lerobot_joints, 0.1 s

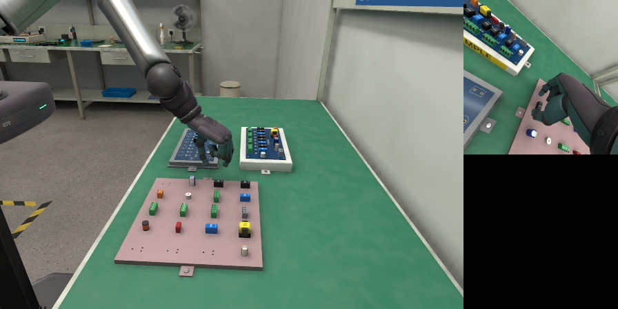R joints -49 61 -49 108 123 25 -85, 574 96 56, 0 0 -100, 100 -1 0, 21, tips 15 22 124, 15 72 125, 7 44 74, -10 40 66, -22 39 59. Torso joints 732. Base. Camera 646 -589 422, -4 89 -45, 100 6 2
{"j1.pos": -49.4, "j2.pos": 60.7, "j3.pos": -48.6, "j4.pos": 107.7, "j5.pos": 122.9, "j6.pos": 25.5, "j7.pos": -85.1, "grip.pos": 22, "thumb_x.pos": 15.1, "thumb_y.pos": 21.9, "thumb_z.pos": 124.2, "index_x.pos": 15.1, "index_y.pos": 71.9, "index_z.pos": 125.2, "middle_x.pos": 6.5, "middle_y.pos": 43.9, "middle_z.pos": 73.8, "ring_x.pos": -9.9, "ring_y.pos": 40.5, "ring_z.pos": 66.1, "little_x.pos": -21.6, "little_y.pos": 38.9, "little_z.pos": 59.5, "t1.pos": 731.6, "forward.pos": 0.0, "left.pos": 0.0, "turn_left.pos": 0.0}

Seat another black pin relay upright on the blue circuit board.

{"j1.pos": -45.9, "j2.pos": 64.1, "j3.pos": -49.5, "j4.pos": 106.1, "j5.pos": 125.0, "j6.pos": 29.2, "j7.pos": -87.6, "grip.pos": 22, "thumb_x.pos": 15.2, "thumb_y.pos": 22.1, "thumb_z.pos": 124.2, "index_x.pos": 14.9, "index_y.pos": 71.5, "index_z.pos": 125.2, "middle_x.pos": 5.7, "middle_y.pos": 44.1, "middle_z.pos": 74.1, "ring_x.pos": -10.0, "ring_y.pos": 40.3, "ring_z.pos": 65.4, "little_x.pos": -21.3, "little_y.pos": 38.9, "little_z.pos": 59.5, "t1.pos": 731.6, "forward.pos": 0.0, "left.pos": -0.1, "turn_left.pos": 0.0}
